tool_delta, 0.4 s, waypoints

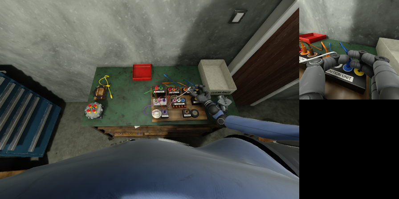R 385 835 569, -33 18 92, 94 -1 34, 0, tips 0 -11 160, 15 6 159, -15 12 161. Base. Head 0 62. Camera 1739, 0 88 47, 100 1 0

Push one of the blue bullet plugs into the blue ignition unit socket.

R484500501500499500500t500521484i500487491m500480488 B500500500
